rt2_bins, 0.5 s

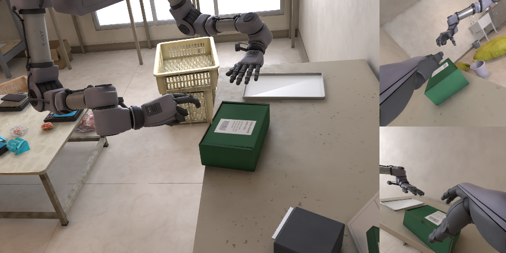R 450 -108 964, 7 73 -68, 62 50 60, 88, tips 15 -5 125, 25 98 126, 5 98 126, -11 40 66, -27 38 59. L 446 204 894, 14 -45 -88, -27 84 -47, 30, tips 56 -104 74, 30 -143 97, 5 -154 102, -20 -145 98, -44 -122 85. Base. Camera 1122 -740 1512, -60 58 -54, 75 65 -13

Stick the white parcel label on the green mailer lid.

1 128 128 128 128 128 128 23 128 128 128 128 128 128 128 128 128 128 128 128 128 128 128 128 128 128 128 128 128 177 128 128 128 128 128 128 128 128 128 128 128 128 128 128 128 128 128 128
